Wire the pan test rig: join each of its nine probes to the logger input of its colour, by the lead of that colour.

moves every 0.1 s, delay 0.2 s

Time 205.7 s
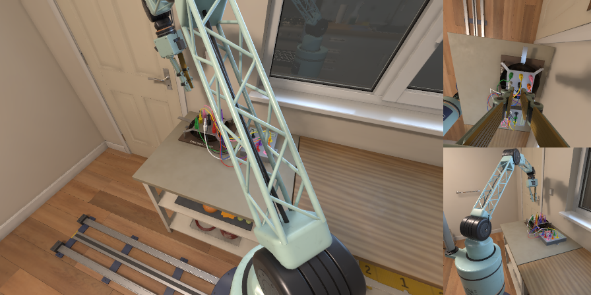C545 R459614479529595490536499593020e484502385

hold
hold
hold
hold
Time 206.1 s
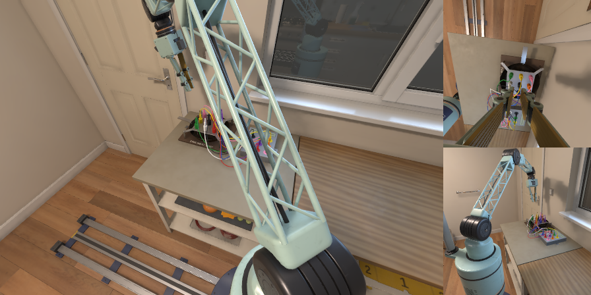C545 R459614479529595490536499593020e484502385

done
